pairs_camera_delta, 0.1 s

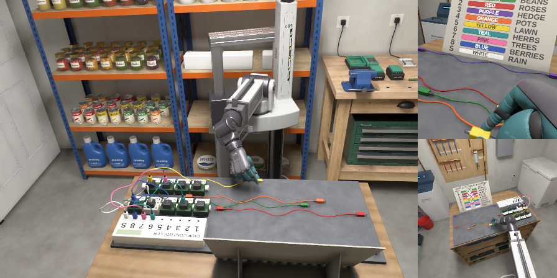R 182 152 1329, 61 71 36, -14 54 -83, 0, tips 16 40 122, 16 63 122, 7 33 75, -8 28 66, -17 31 57. Base. Camera 925, -7 -84 -54

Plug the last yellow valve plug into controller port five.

position x=-18 y=-46 z=-25 rotation rx=+0.8 ry=-1.8 rz=+3.6 thumb thumb_x=+2 thumb_y=+19 thumb_z=-9 index index_x=+3 index_y=-22 index_z=-7 middle middle_x=+0 middle_y=-1 middle_z=-4 ring ring_x=+0 ring_y=+1 ring_z=-3 little little_x=+0 little_y=+0 little_z=+1 | base forward=+0 left=+0 turn_left=+0.0
